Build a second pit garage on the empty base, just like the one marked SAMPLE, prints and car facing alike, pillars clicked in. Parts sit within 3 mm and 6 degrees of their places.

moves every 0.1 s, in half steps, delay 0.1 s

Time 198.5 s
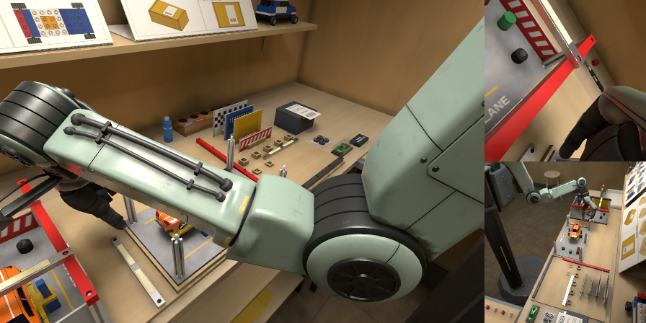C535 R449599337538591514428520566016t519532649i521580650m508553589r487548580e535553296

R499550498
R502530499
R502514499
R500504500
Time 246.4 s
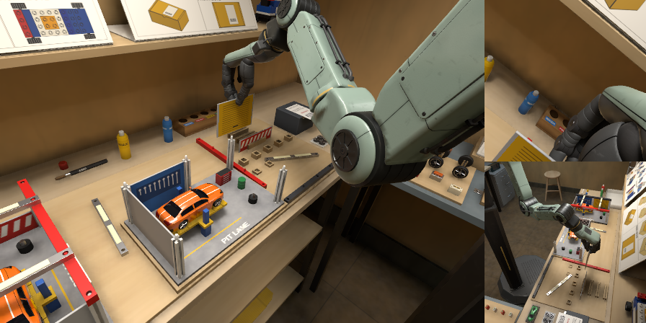C535 R500572425496600505425494566000t520545648i531564649m509563650r486551567e552549329

R465468410498498501500
R466470412499498503500
R467470414
R472476423498498501500
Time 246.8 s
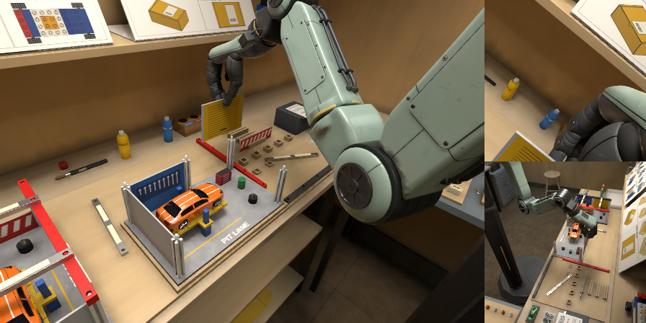C535 R493565405494600505424492565000t520545648i531564649m509563650r486551567e552553318

R477486438
R485504465
R494516487
R499514498
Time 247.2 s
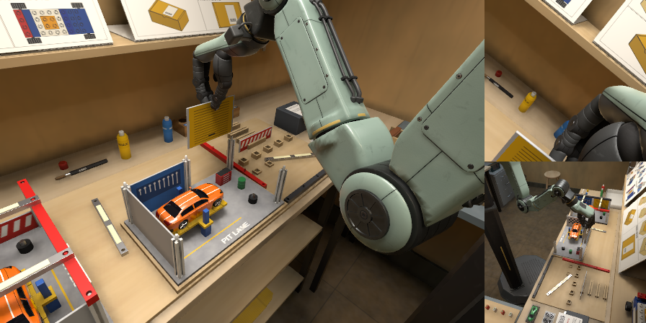C535 R488562392494600505424492564000t520545648i531564649m509563650r486551567e553555311

hold
R502500499500498500500
hold
R500500500
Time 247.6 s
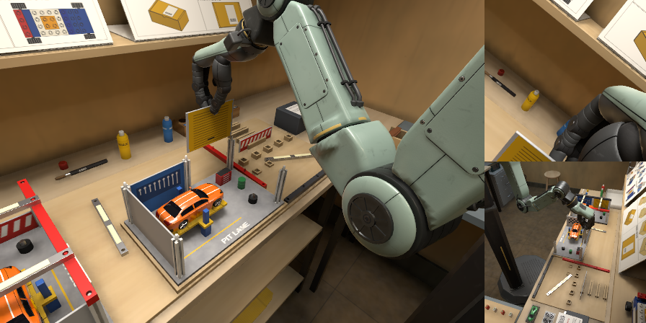C535 R488564392494600505423492564000t520545648i531564649m509563650r486551567e553555310

hold
R497504499
R497506499502502499500
R497508499
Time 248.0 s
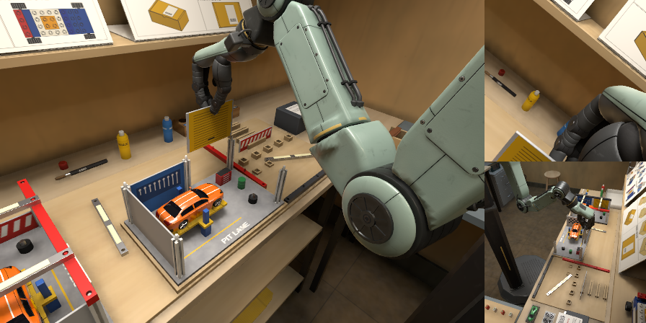C535 R488564392494600505423492564000t520545648i531564649m509563650r486551567e553555310

R498510501
R500510500
R502510499
R500506500
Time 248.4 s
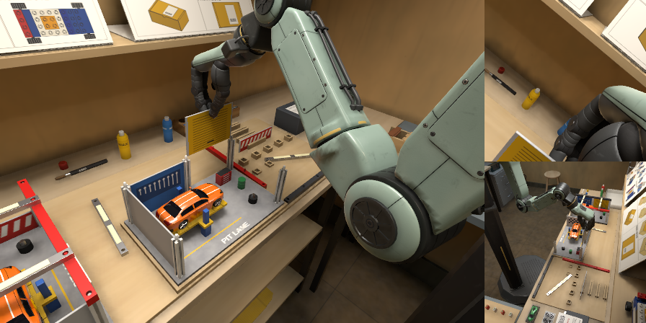C535 R488567392495600505424492564000t520545648i531564649m509563650r486551567e554555308

hold
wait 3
R502498499
R502500499499500498500
R500506500
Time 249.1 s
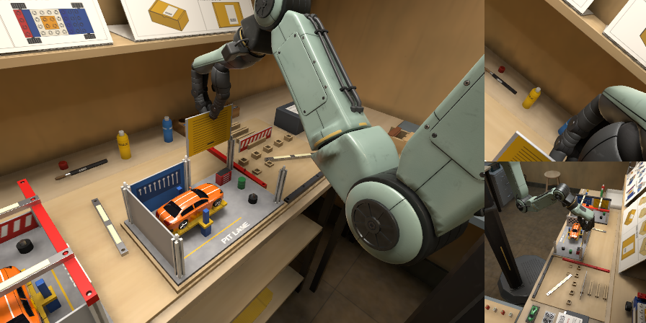C535 R488567392495600506424492564000t520545648i531564649m509563650r486551567e554555308

R500510500
R500510500
R500508500
R500510500
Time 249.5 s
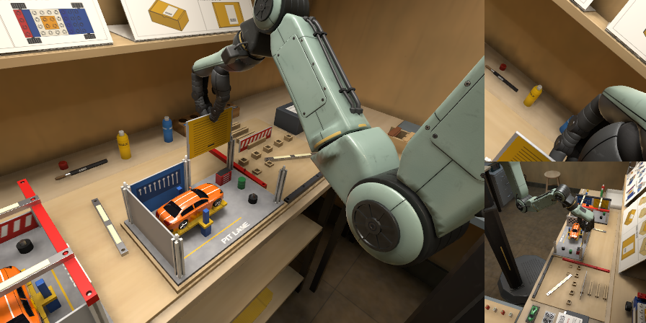C535 R488569392495600505424493564000t520545648i531564649m509563650r486551567e554555308

R500508500
hold
hold
R501518497t499508497i500498499
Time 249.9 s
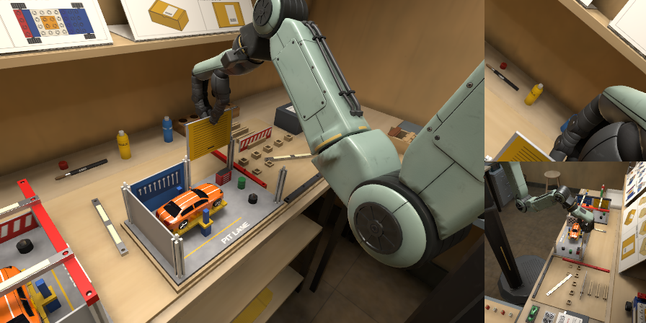C535 R488571392495600505424493564000t520545648i531564649m509563650r486551567e554555307

R501536497t498506498i500499500m499496498
R502546499t498505498m499497498
R500546500t499504499r500500501
R500548500t499503499m500497499
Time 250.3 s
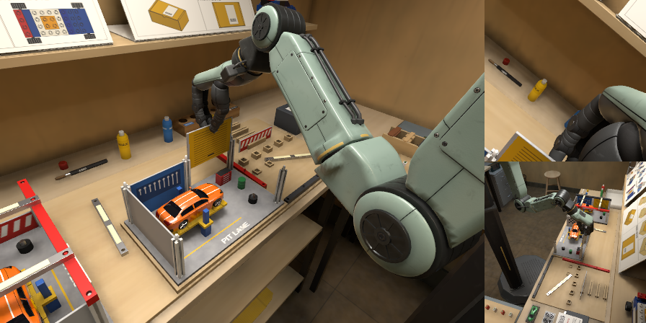C535 R488577392495600505423493564000t519545648i531564650m508563650r486551567e556556304

R500548500r500500502
R500546500m500498499r500499502
R502544499t499503499i500499500r500499503
R501534497
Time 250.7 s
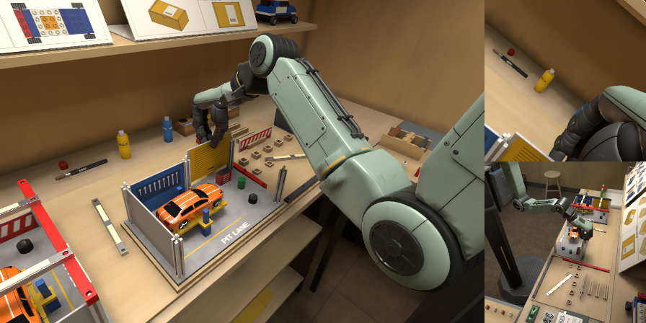C535 R488588392495600505424493564000t519544648i531564650m508563650r486551569e557556301

R499524498
R500512500t500502499r500500501
hold
hold
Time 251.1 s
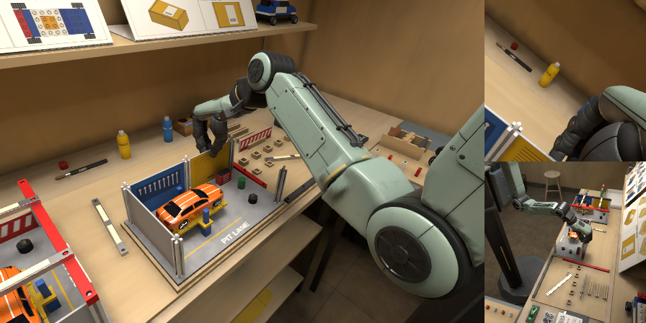C535 R488593392495600505424493564000t519545648i531565650m508563650r486550571e558557300

Rt500502500m500499500
Rt500501500i500499500
R502498499t500499500i500501500m500501500
hold
R500500500t500499500i500501500m500501500
Rt500498500i500501500m500501500
Rt500497500i500503500m500503500
Rt500495500i500506499m500507499r500499502
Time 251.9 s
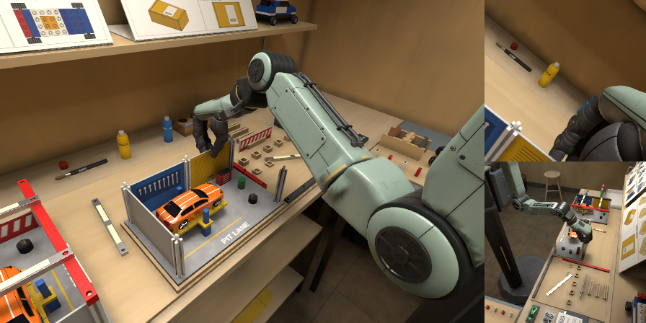C535 R488593392495600505424493564004t519543648i531566650m508565650r486550572e558557300

Ri500506500m500507500r500499505
Rt501498501r500499506
R500492500t501499500i500503500m500503500r500499505
R500474500t501498501i499504500m500504500
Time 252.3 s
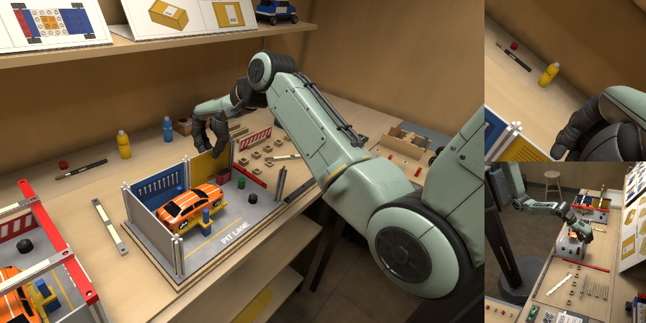C535 R488593392495600505424493564015t519538648i531572650m508572650r486549577e558557300

R504456509t500498500m500503500r500500502
R516446528
R529450550
R542476573
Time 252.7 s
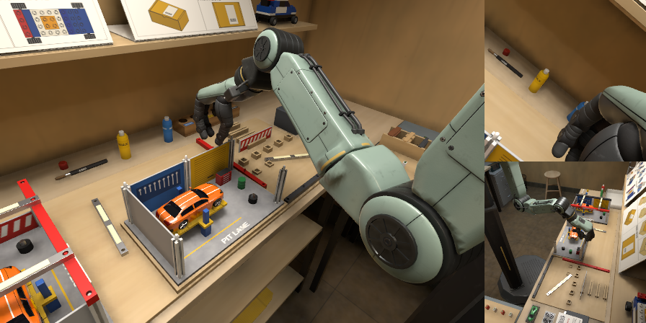C535 R490583396495600506424493564020t519536649i530576650m508576650r486549580e557556303

R550502585497502499500
R551518587
R549524587499502498500
R551526587
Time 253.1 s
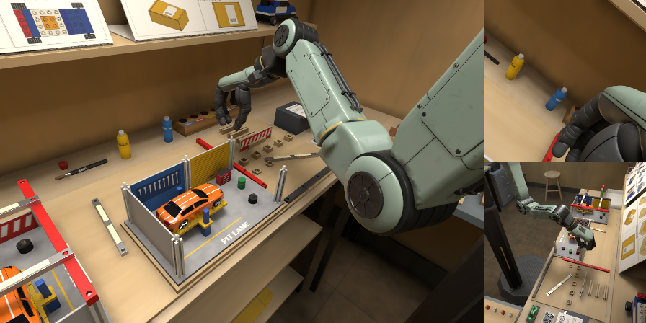C535 R501584414495600504424494565020t519536649i530576650m508576650r486549580e555554316

R551526587500502500500
R549528587500504500500
R549528587
R550530585
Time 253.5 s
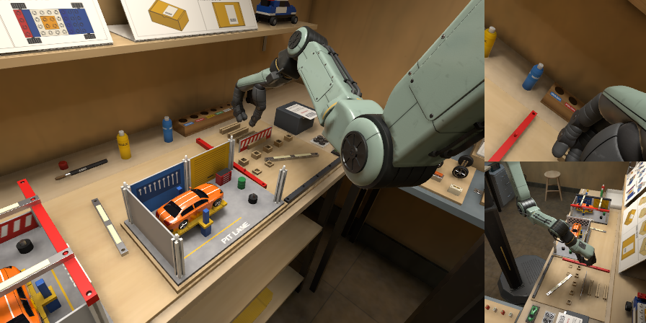C535 R510589431496600503425495566020t519536649i530576650m508576650r486549580e556549331

R547536579502502499500
R539546568
R529550550502502499500
R515544526
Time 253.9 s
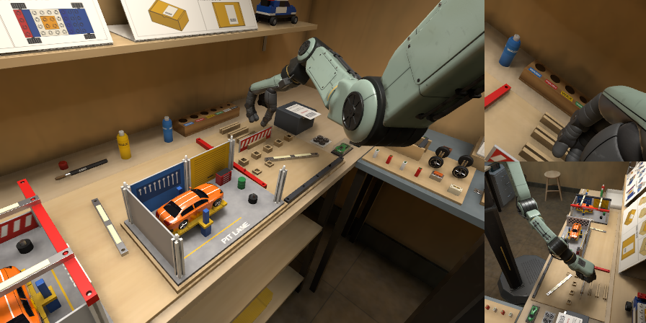C535 R521599450496600502426496567020t519536649i530576650m508576650r486549580e558541345

R504532509
R500516500
hold
hold
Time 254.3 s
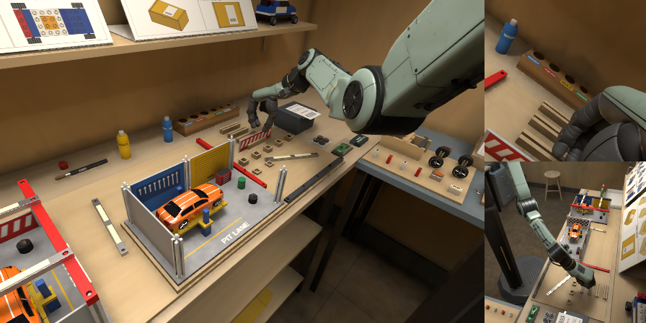C535 R523605452496600503426495567020t519536649i530576650m508576650r486549580e559538349

hold
R500512500499502498500
R500524500t500502500i500497500m500498500
R500526500502502499500t500505500i500494500m500495500
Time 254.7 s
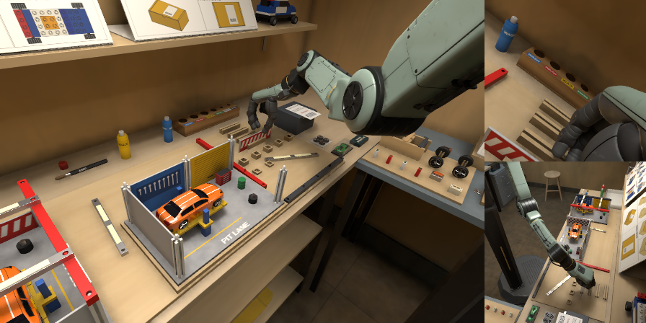C535 R523607452497600502426496568020t519536649i530576650m508576650r486549580e558538349

R500522500t500505500m500495500
R501514497500500500500t500505500i500494500m500495500
Rt500504500i500494500m500495500
Rt500504500i500494500m500495500
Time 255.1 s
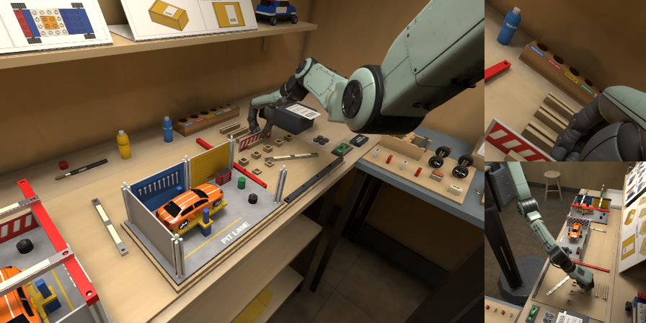C535 R523611452497600503427496568008t519542649i530569650m508570650r486549580e558538350

Rt500504500i500494499m500495500
Rt500504500m500495500
R500498500t500501500m500499500
R500488500t501505498i499497499m500498498r500500499
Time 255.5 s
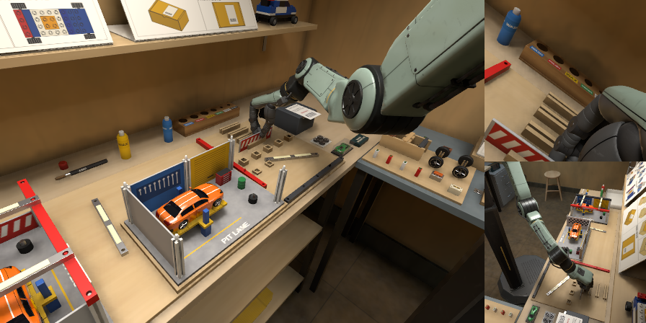C535 R523611452497600503427496568001t519545649i531564650m508564651r486549580e558538350

R500478500t501509496i499495498m499497497r500500496
R500474500t501512496i499494498m499496497
R500476500t501510497r500500496
R500486500t501510497r500500497
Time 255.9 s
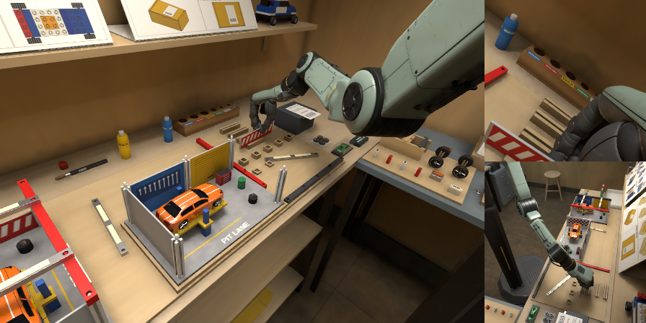C535 R523606452497600503427496568000t520546648i531564650m508564649r486549576e558538349

Ri498494498r500500497
R500498500r500501497
hold
R499496498r500501497
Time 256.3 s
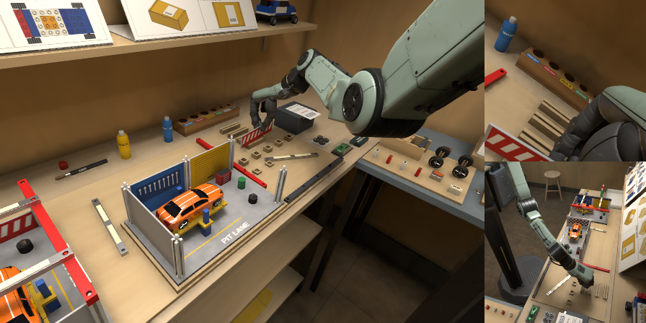C535 R523605452497600503427496568000t519546648i530563650m508564649r486549572e558539349

R498486492500506500500
R498474483500512500500r500501497
R497470470500520500500
R496472460498528501500
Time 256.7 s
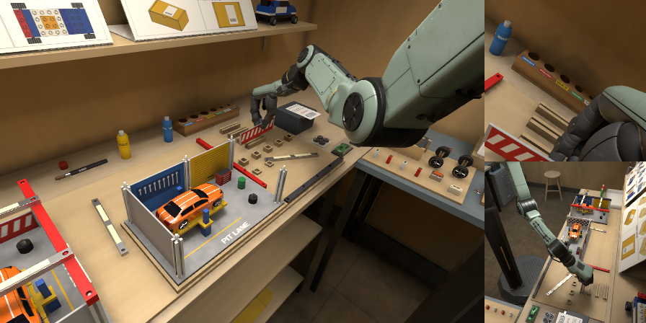C535 R523601450497600503431496573000t519546648i530563650m508564649r486551569e558541345

R497474453498532501500m500496499r500501499
R497476453499534503500
R497476453499534503500
R499478452498534501500
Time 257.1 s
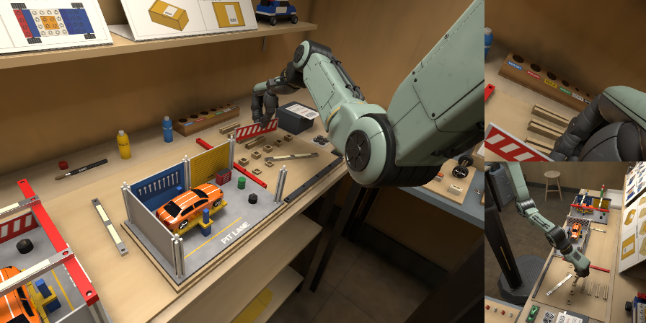C535 R522596441496600504449495586000t519546648i530563650m508565650r486552568e557548331

R496478451498534501500
R496478451500534500500
R496478451500534500500
R496478451498534501500
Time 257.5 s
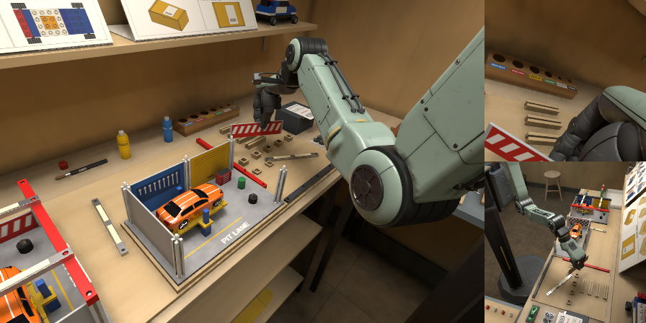C535 R522591430496600505473495596000t519546648i530563650m508564650r486552568e557553318

R496478451498534501500
R497480453498534501500
R495480453498534501500
R494478452500534500500
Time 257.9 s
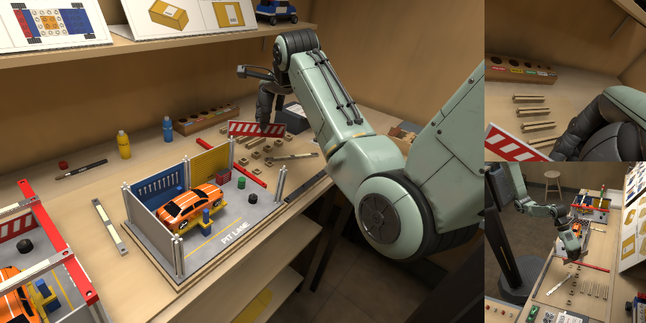C535 R521586419496600506500494600000t519546648i530563650m508564650r486552568e557555309

R496478451500536500500
R496478451498536501500
R496480451498534501500
R497480453498534501500
